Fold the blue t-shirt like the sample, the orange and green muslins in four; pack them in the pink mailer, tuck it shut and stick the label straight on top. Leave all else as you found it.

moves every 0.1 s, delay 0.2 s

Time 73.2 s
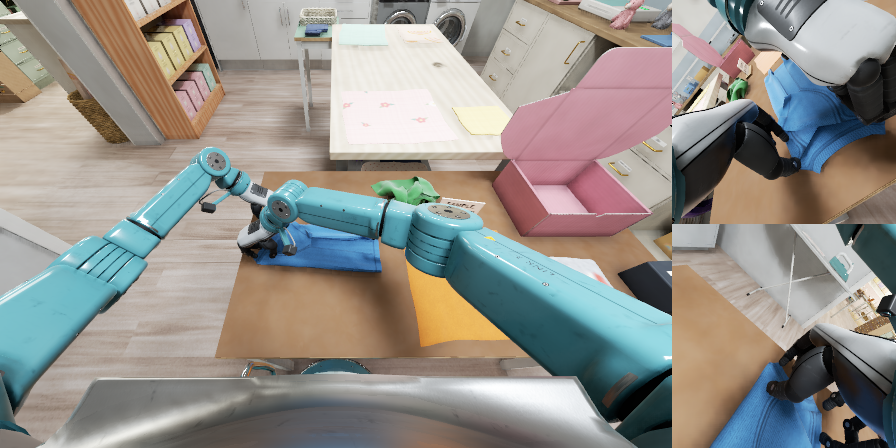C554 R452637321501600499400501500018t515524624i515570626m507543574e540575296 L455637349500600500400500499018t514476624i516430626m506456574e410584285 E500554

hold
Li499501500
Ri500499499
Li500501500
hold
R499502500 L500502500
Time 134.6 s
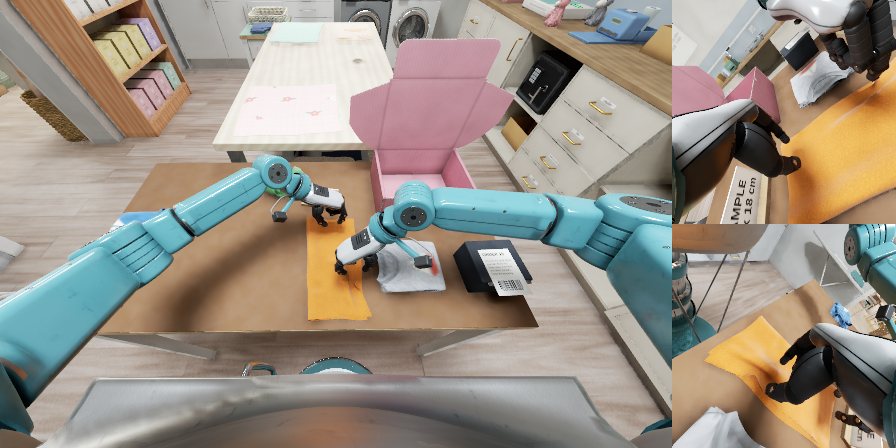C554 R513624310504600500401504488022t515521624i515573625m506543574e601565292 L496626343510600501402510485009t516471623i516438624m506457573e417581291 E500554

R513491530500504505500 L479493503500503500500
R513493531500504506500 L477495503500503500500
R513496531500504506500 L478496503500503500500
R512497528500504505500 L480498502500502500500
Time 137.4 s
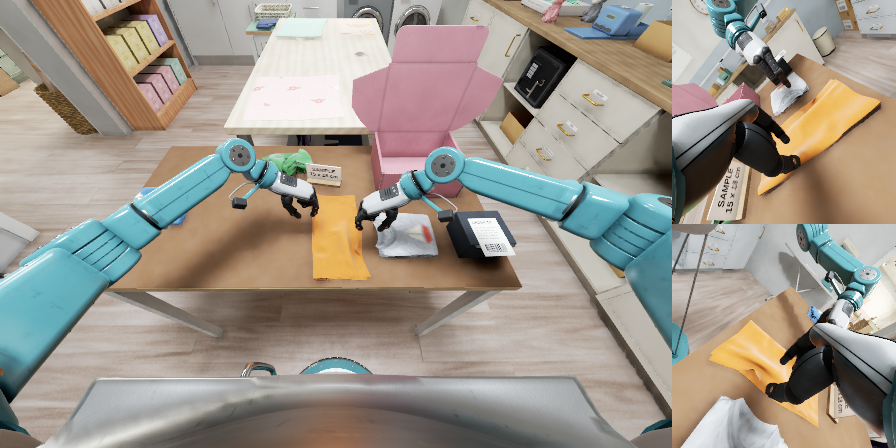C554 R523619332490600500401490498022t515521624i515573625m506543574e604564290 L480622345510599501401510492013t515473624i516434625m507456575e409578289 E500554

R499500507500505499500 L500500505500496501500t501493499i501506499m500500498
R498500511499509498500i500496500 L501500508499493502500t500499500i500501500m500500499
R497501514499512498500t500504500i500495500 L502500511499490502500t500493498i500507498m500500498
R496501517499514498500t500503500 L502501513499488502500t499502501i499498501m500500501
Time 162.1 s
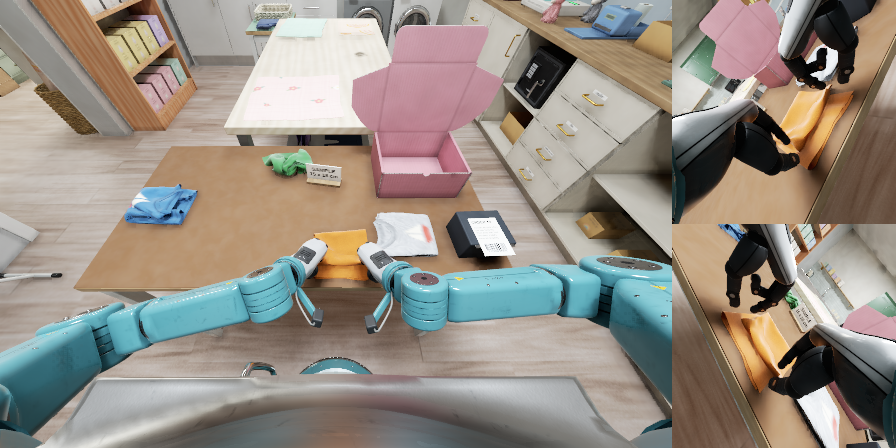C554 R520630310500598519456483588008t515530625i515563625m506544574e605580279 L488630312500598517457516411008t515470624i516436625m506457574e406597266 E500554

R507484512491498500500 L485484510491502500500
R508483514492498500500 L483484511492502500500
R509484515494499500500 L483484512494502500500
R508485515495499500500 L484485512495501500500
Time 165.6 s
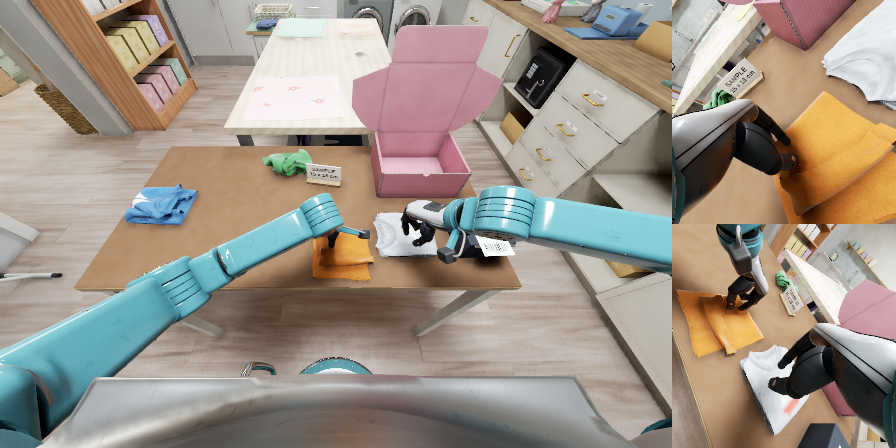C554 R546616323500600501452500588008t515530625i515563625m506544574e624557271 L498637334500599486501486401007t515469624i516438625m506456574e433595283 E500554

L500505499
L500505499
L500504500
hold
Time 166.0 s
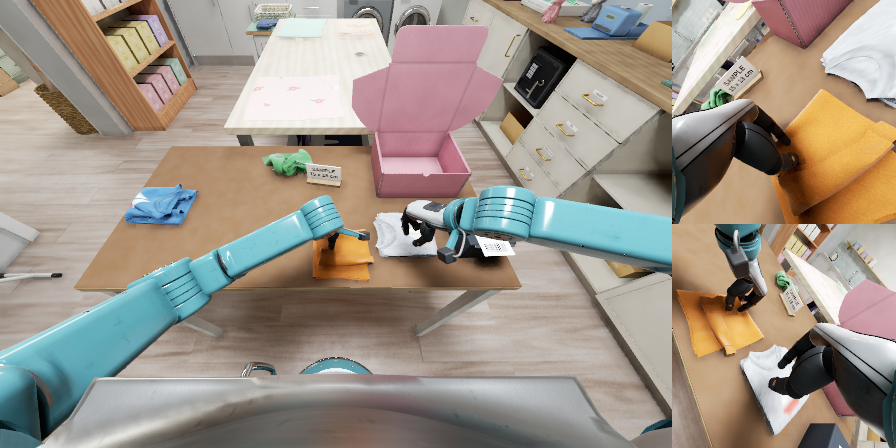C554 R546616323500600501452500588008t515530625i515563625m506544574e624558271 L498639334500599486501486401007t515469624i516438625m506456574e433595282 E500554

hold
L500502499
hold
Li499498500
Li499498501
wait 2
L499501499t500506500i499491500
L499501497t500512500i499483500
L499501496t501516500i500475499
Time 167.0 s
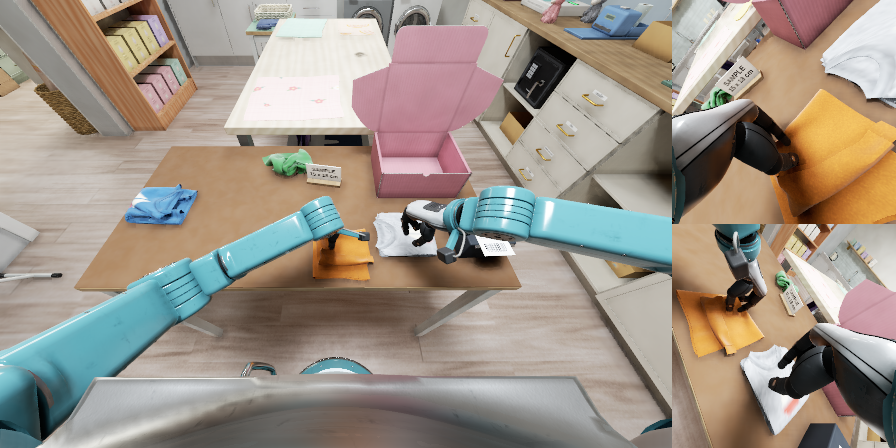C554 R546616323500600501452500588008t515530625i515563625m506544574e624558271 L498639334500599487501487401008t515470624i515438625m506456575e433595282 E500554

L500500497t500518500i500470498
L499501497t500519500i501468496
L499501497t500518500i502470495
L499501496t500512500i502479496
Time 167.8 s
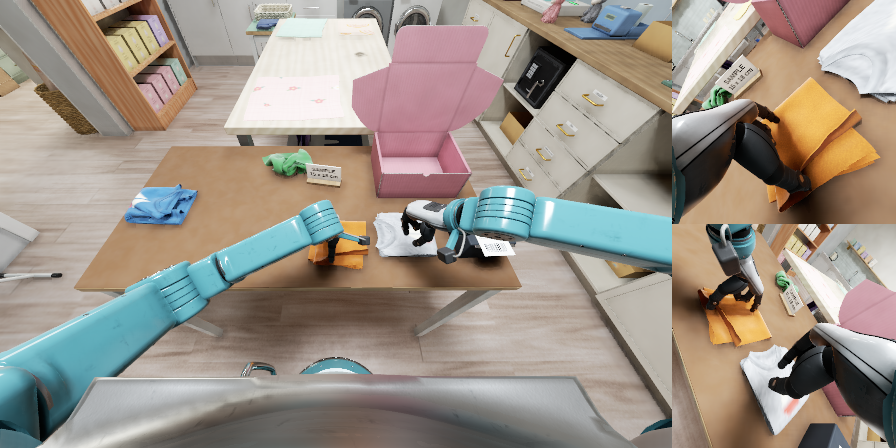C554 R546616323500600501452500588008t515530625i515563625m506544574e624557271 L498639331500599486501486401066t515502624i517387620m506456575e432596281 E500554

L500500496t500494501i499518506m500500499
L500501496t500490501i499521505m500500497
L500501496t501492501
L499502496t500494500i500512501m500500497
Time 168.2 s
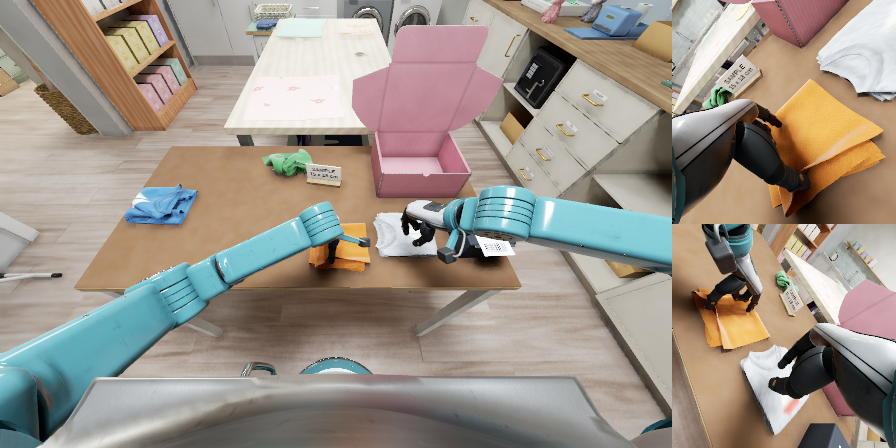C554 R546616323500600501452500588008t515530625i515563625m506544574e624557271 L498638330500599487501487401053t515497625i515402625m506456573e432597281 E500554

L499502496t500498500i500506501m500500497
L500501495t500500499i501503500m500500497
L500501495i500501500m500500497
L500501496t500502499i500500499m500500497
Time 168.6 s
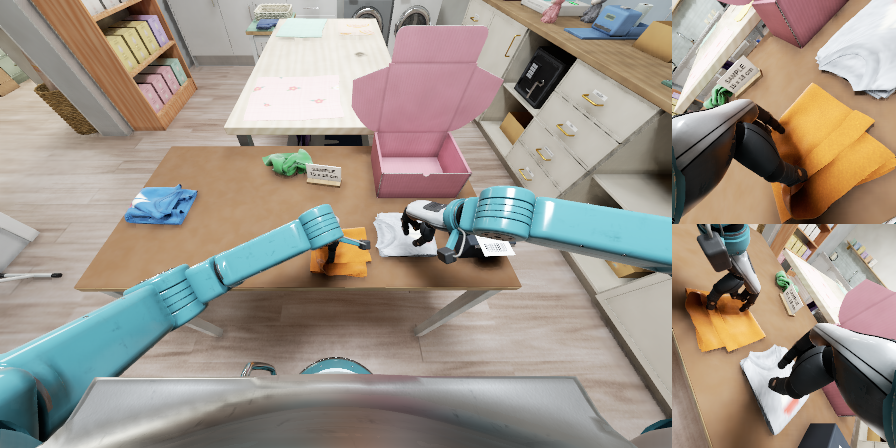C554 R546616323500600501452500588008t515530625i515563625m506544574e624558271 L498638328500599487501487401044t515492625i515410626m506456570e431597280 E500554

L500500497t500501500m500500499
L500500496i500501500m500500501
L500500496m500500503
Lm500500503
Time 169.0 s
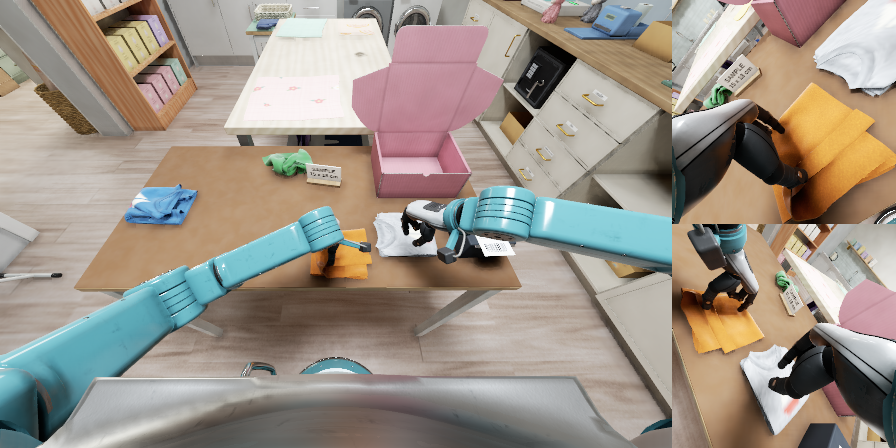C554 R546616323500600500452500588008t515530625i515563625m506544574e624558271 L498638327500599486501486401046t516493625i515410626m506456568e431597279 E500554

L500501499m500500503
hold
hold
Lm500500501
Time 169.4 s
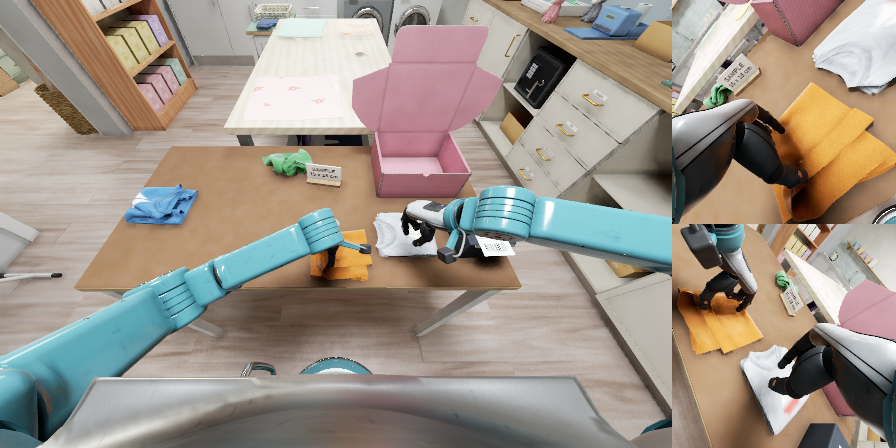C554 R546616323500600501452500588008t515530625i515563625m506544574e624558271 L498638326500599487501487401045t516493625i515410626m506456572e431598279 E500554

L500500500t500499500i501503500
L500499500t500493500i501508500
L500497500t500487500i501514500m500500497
L501494501t500483499i501517499
L501492502501500500500t501483498i501516498m500500497
L501493502t501483497i501516497m500500497
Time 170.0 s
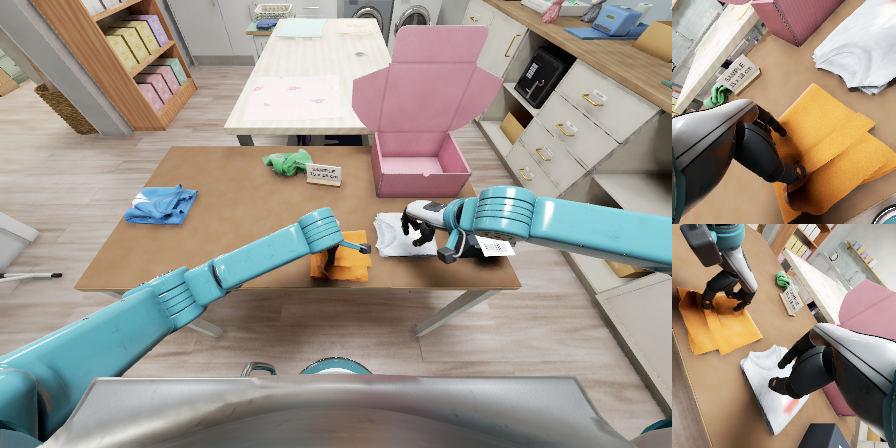C554 R546616323500600501452500588008t515530625i515563625m506544574e624558271 L498636326500599486501486401024t516480624i516426625m506456569e431597280 E500554

L502495502501501500500t499504500i499499500m500500505
L502497501t499507501
hold
hold
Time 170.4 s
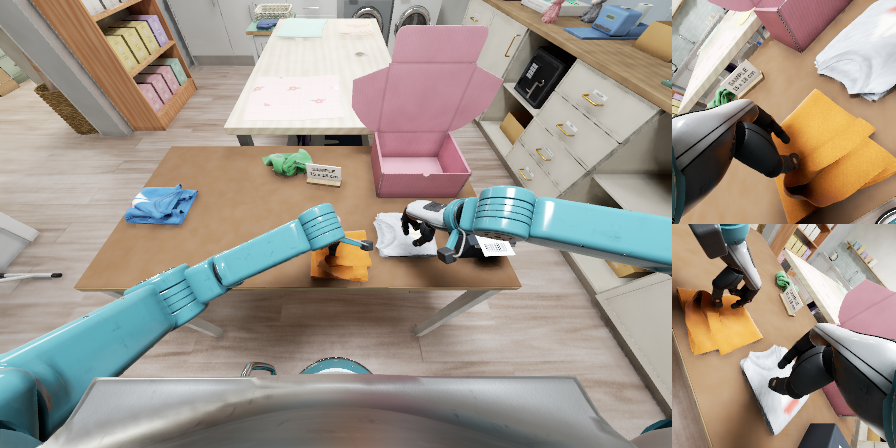C554 R546616323500600501452500588008t515530625i515563625m506544574e624557271 L498634327500599488500488401018t515476624i516430625m506457572e432597280 E500554

hold
hold
hold
hold
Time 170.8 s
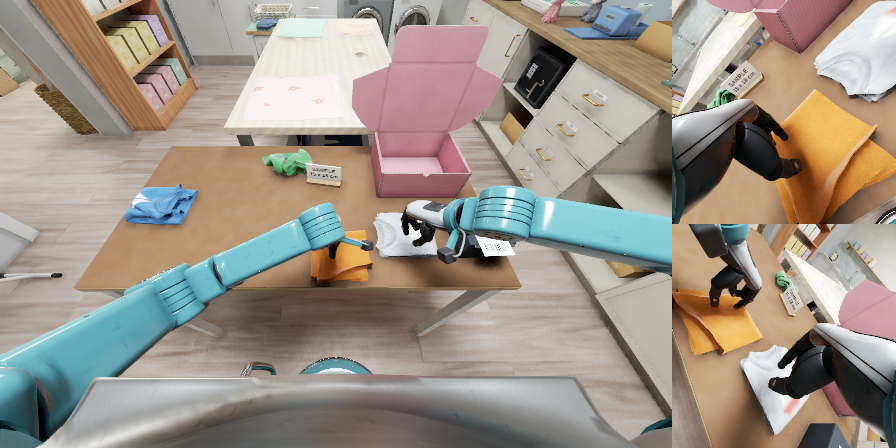C554 R546616323500600501452500588008t515530625i515563625m506544574e624557271 L499634327500599488500488401022t515479624i515428625m506456574e432597280 E500554

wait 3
L500495503502500500500t500495500i500503500
L499490506505500500500
L498484511507500500500t500495500i500503500
L497480515508500500500t500497500i500503500
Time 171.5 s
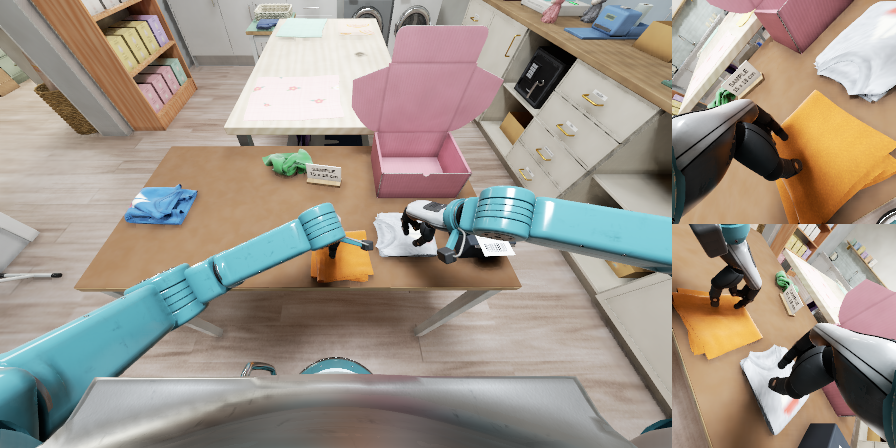C554 R546616323500600501452500588008t515530625i515563625m506544574e624557271 L498633328500599490500490401020t515477624i516429625m506456574e431596281 E500554

L495478521507499500500i500503500
L492479524t499500500i499500500
L488480527501500500500t500494499i500505499m500500499
L485483529t500501500i500499500m500500501
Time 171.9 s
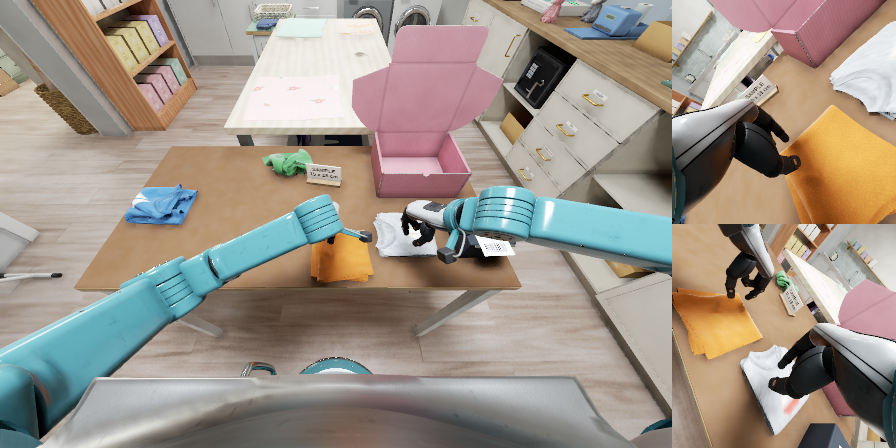C554 R546616323500600501452500588008t515530625i515563625m506544574e624558271 L497625335500600500500500400014t515473624i516432625m506456574e430593284 E500554

L484486527t501495499i501505499m500500499
L484490524t500502501i500499501m500500501
L487494519t500497500i500502500m500500499e492490507
L491496514t501491498i501508498m500500497
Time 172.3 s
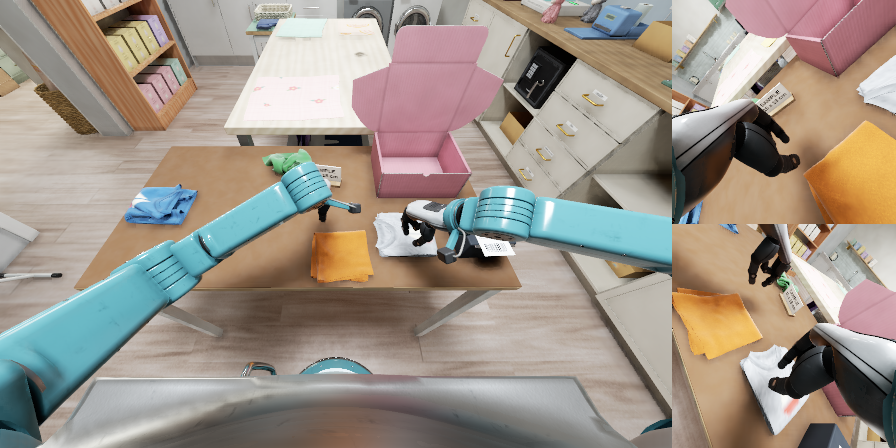C554 R546616323500600501452500588008t515530625i515563625m506544574e624557271 L490618347500600500500500400011t515471624i516434625m506456574e428588288 E500554

L495498507t500502500i499500500m500500501
Li499498501
Lm500500502
L500500500
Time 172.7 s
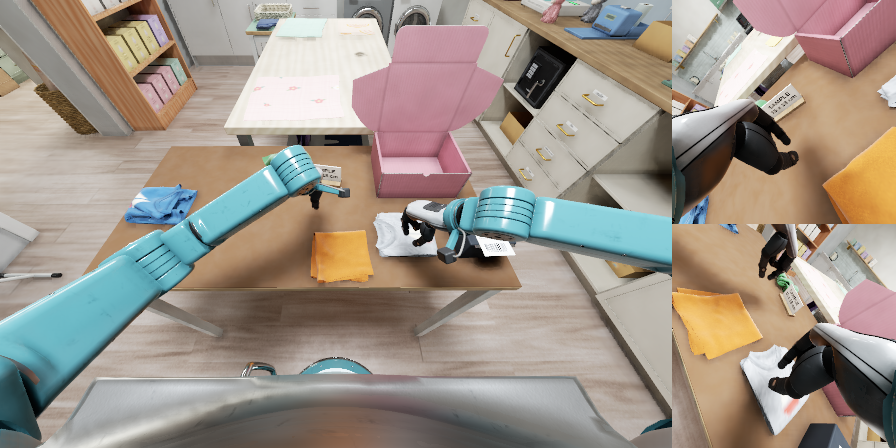C554 R546616323500600501452500588008t515530625i515563625m506544574e624557271 L487617352500600500500500400006t516468623i516437624m506457573e426586290 E500554

hold
B502502500
B508509500
B516520499
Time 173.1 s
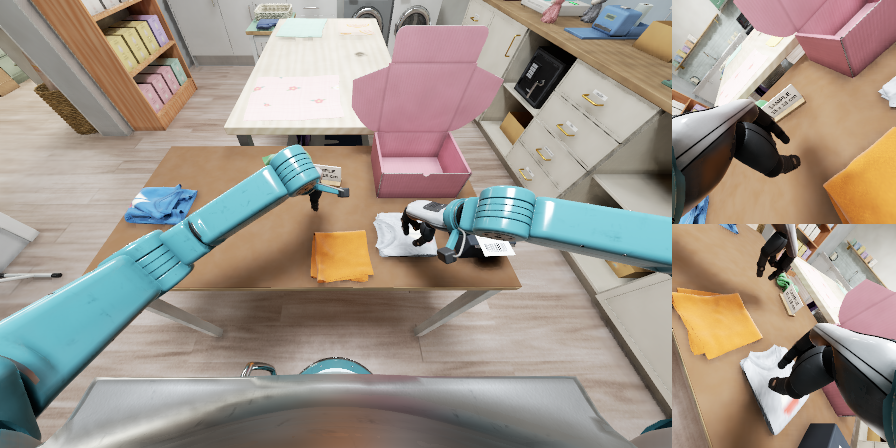C554 R546616323500600501452499588008t515530625i515563625m506544574e624557271 L487616352500600500500500400013t515473624i515434626m506457574e426586290 E500554

B525529499
B531537499
B536542499
B539546498
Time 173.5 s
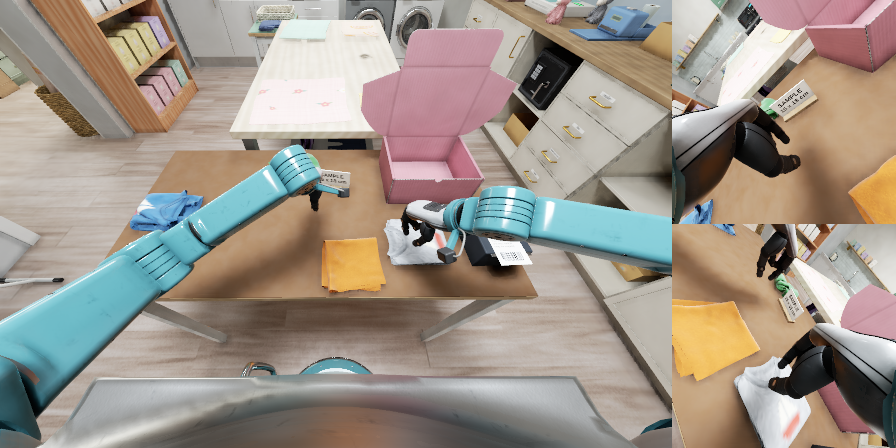C554 R546616323500600501452499588008t515530625i515563625m506544574e624558271 L487617352500600500500500400013t515473624i515434626m507457574e426586290 E500554

B540547498
B538545498
B535541499
B530535499
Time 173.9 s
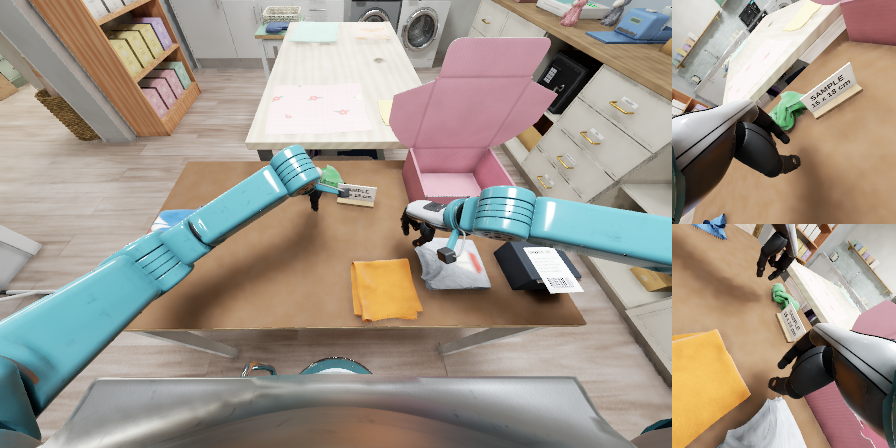C554 R546616323500600500452500588008t515530625i515563625m506544574e626557269 L487617352500600500500500400013t515473624i515434626m507457574e429586287 E500554

B523528499
B516519499
B508509500
hold
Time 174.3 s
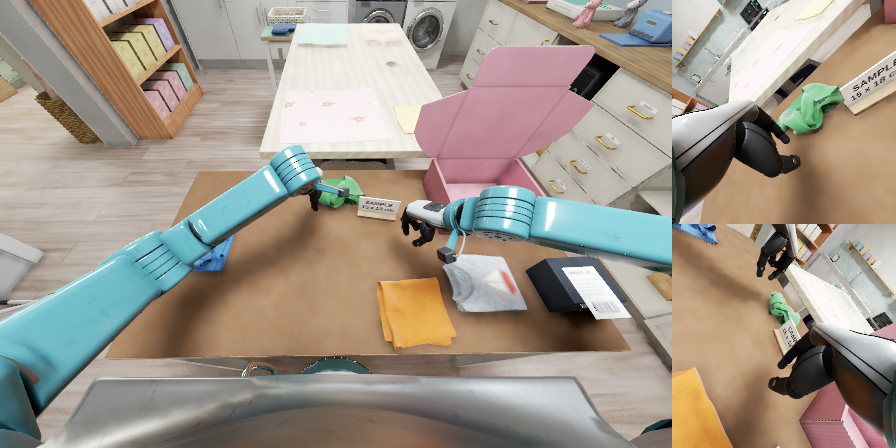C554 R546616323500600500452500588008t515530625i515563625m506544574e625557270 L487617352500600500500500400013t515473624i515434626m507457574e427586289 E500554

hold
hold
hold
hold
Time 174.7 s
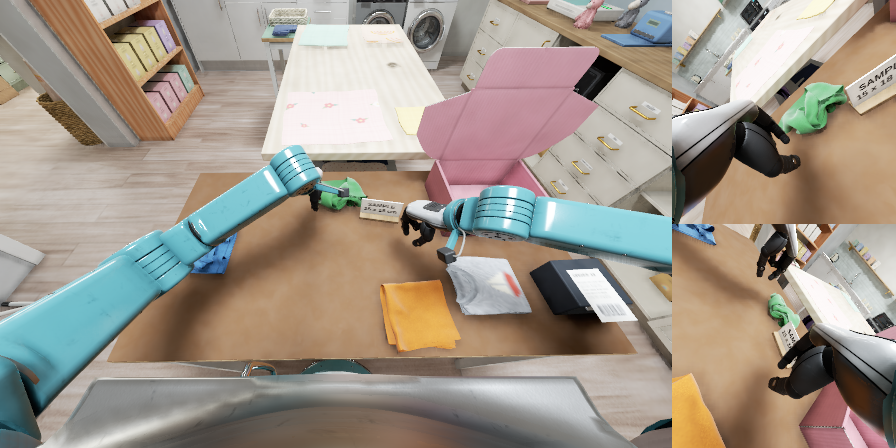C554 R546616323500600501452500588008t515530625i515563625m506544574e624557271 L487617352500600500500500400013t515473624i515434626m507457574e426586290 E500554

hold
L498500506
L495500514
L493501522
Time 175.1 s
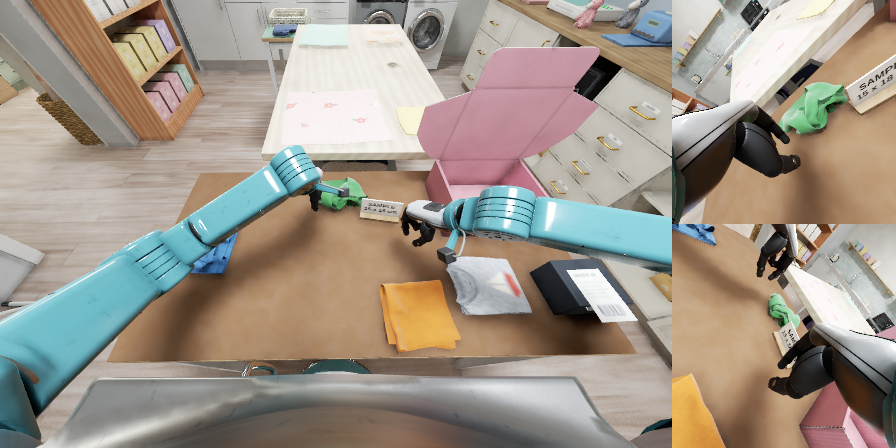C554 R546616323500600501452500588008t515530625i515563625m506544574e624558271 L487617353500600500500500400013t515473624i515434626m507457574e426586290 E500554

L492502528
L490504533500499500500
L489505535
L490507534
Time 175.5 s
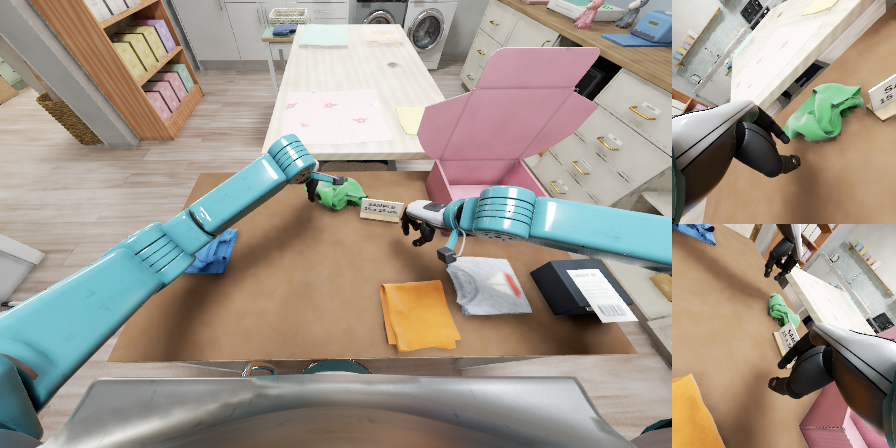C554 R546616323500600501452500588008t515530625i515563625m506544574e624558271 L483618364500600499501499400013t515473624i515434626m507457574e428583293 E500554

L491509532
L493511529
L495512527
L496516522
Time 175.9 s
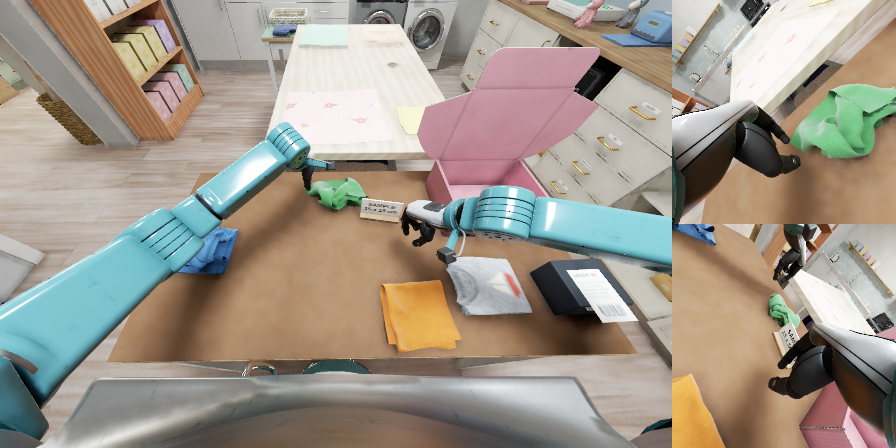C554 R546616323500600501452500588008t515530625i515563625m506544574e624557271 L479622379500600499501499400013t515473624i515434626m507457574e433578297 E500554

L497519517
L498518512
L499513508
L500507504
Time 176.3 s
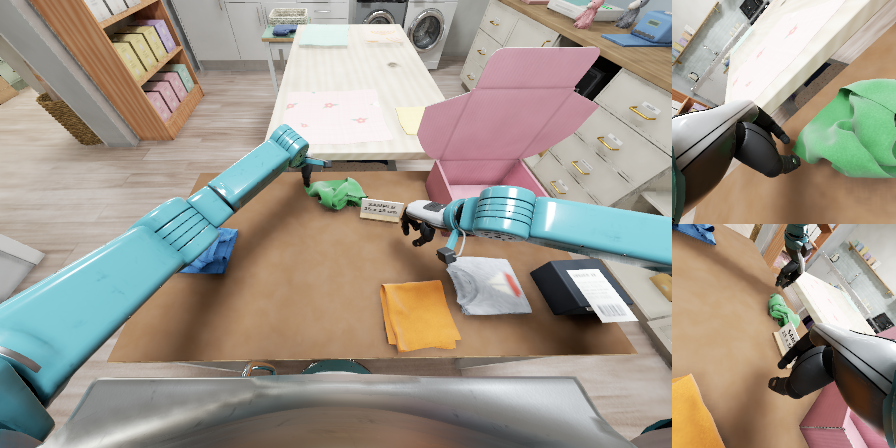C554 R546616323500600501452500588008t515530625i515563625m506544574e624557271 L478629385500600499501499400013t515473624i515434626m507457574e440576298 E500554

L500503501
hold
hold
hold
hold
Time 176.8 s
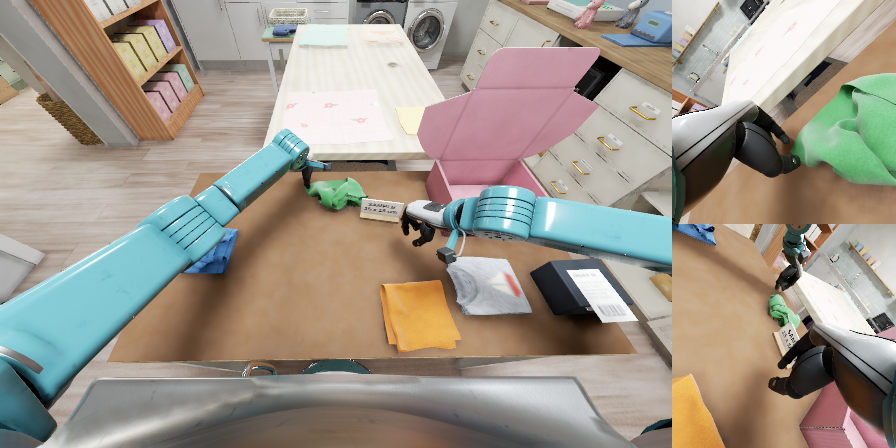C554 R546616323500600501452500588008t515530625i515563625m506544574e624557271 L478630386500600500501500400013t515473624i515434626m507457574e442575299 E500554

hold
L500500499
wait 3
L500503502
L500507503
L500508503
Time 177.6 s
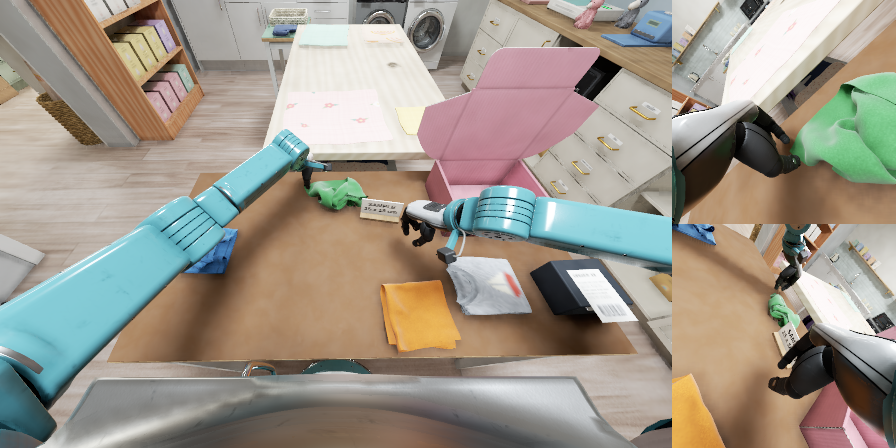C554 R546616323500600501452500588008t515530625i515563625m506544574e624557271 L478631386500600500501500400013t515473624i515434626m507457574e442575299 E500554

L499508503
L499508503
L500508503
L500508504
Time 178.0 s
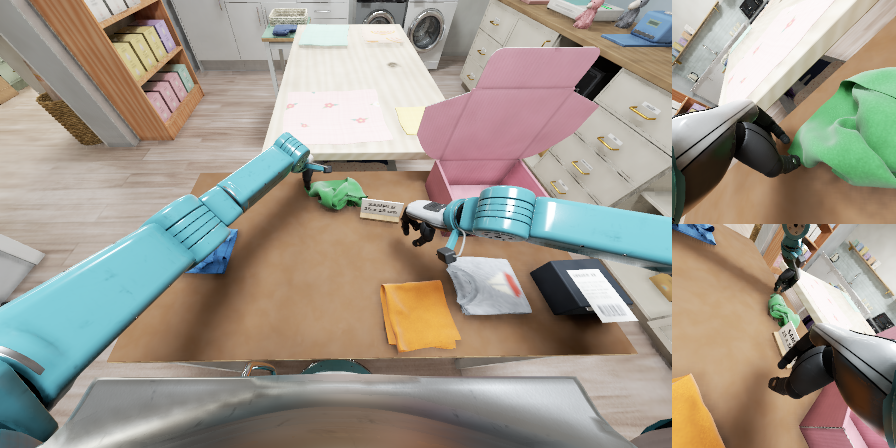C554 R546616323500600501452500588008t515530625i515563625m506544574e624557271 L478634387500600500501500400013t515473624i515434626m507457574e445575299 E500554

L499508504
hold
hold
L500500500
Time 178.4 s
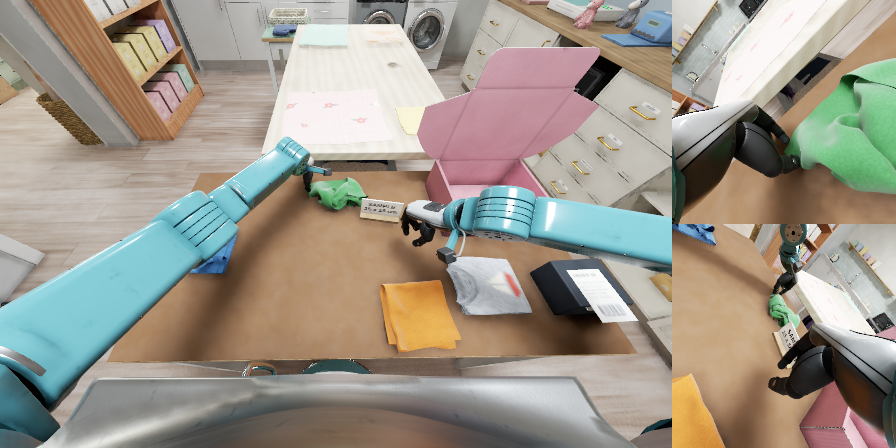C554 R546616323500600501452500588008t515530625i515563625m506544574e624557271 L477637389500600500501500400013t515473624i515434626m507457574e448573299 E500554

hold
hold
L500502500
L500504500
L500505500
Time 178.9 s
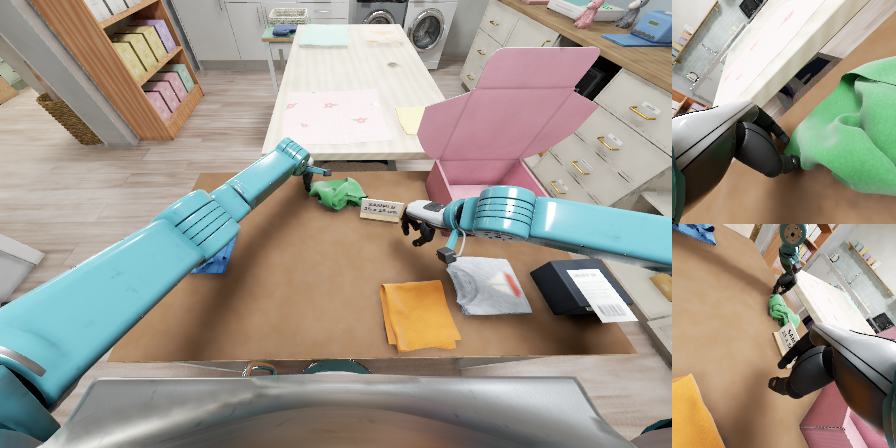C554 R546616323500600501452500588008t515530625i515563625m506544574e624557271 L477638389500600500501500400013t515473624i515434626m507457574e448573299 E500554

L501504500
L500504500
L500503500
L500503500
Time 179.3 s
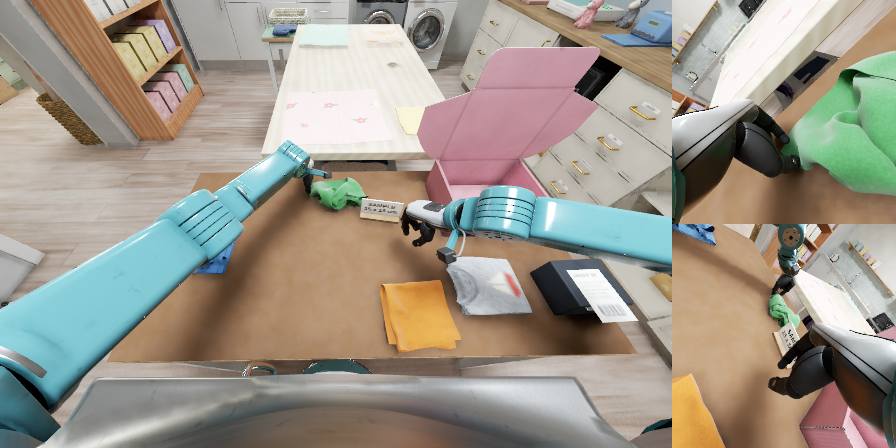C554 R546616323500600501452500588008t515530625i515563625m506544574e624557271 L478639389500600500501500400013t515473624i515434626m507457574e450573299 E500554

L500503500
hold
L500504499500500500500
Li500499500
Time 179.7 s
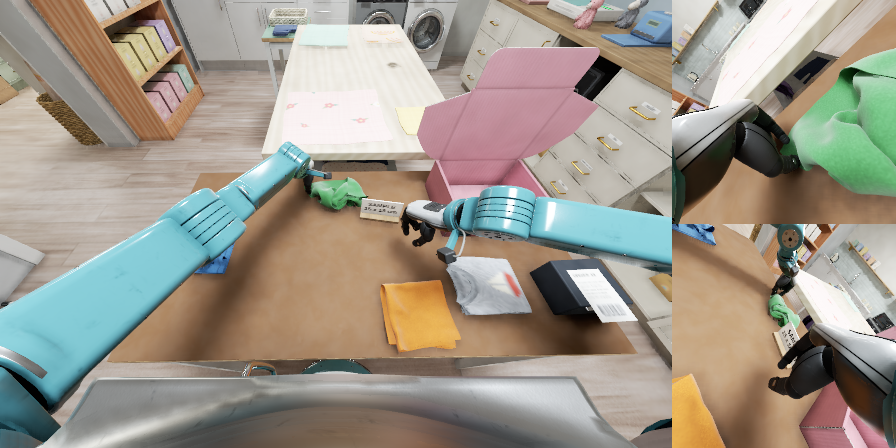C554 R546616323500600501452500588008t515530625i515563625m506544574e624558271 L478640389500600500501500400013t515473624i515435625m507457574e451572300 E500554

hold
hold
Li500498500
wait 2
Lt500499500i500499500
Lt501495499i501504499m500500499
Lt501489498i501510498m500500497
Lt502484496i502515496
Lm500500497
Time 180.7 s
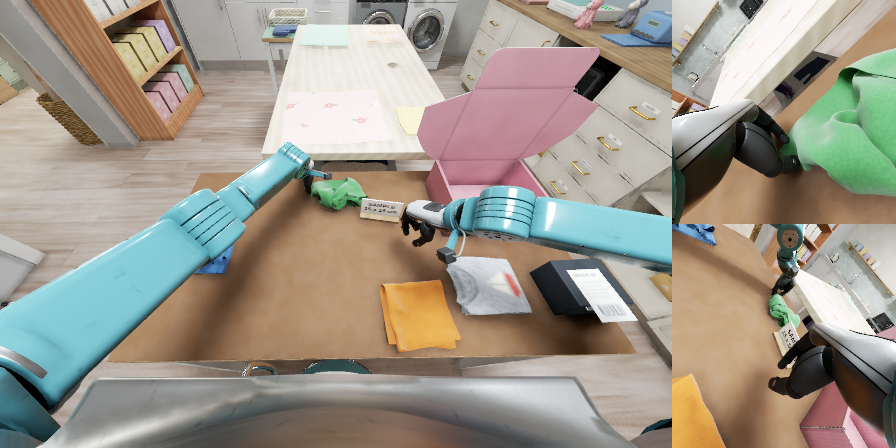C554 R546616323500600501452500588008t515530625i515563625m506544574e624558271 L478640389500600500501500400010t515471624i516435624m507456574e451573300 E500554

Lt501490497i501509497m500500497
Lm500500497
L500502500t500493498i501507498m500500497
Lt500492498m500500497
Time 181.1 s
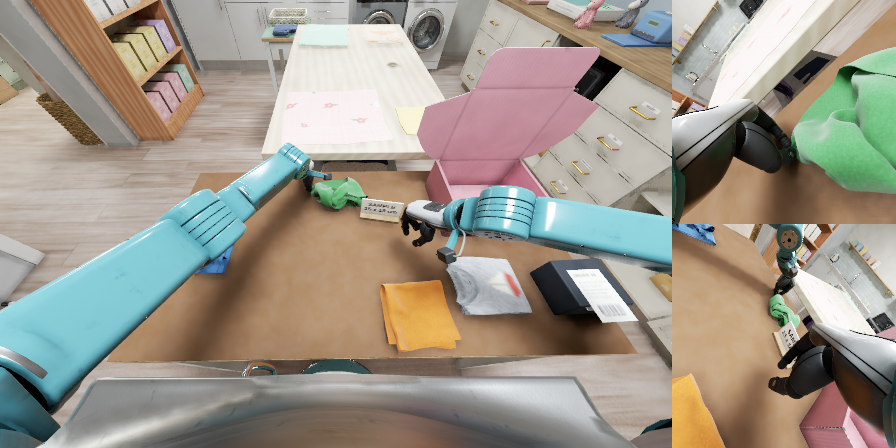C554 R546616323500600501452500588008t515530625i515563625m506544574e624557271 L478640389500600500501500400000t516460622i517446622m507456569e451573299 E500554

L499503500i501508498m500500497
Lt501491497m500500497
Lt501490497i502509497m500500497
Li502509497
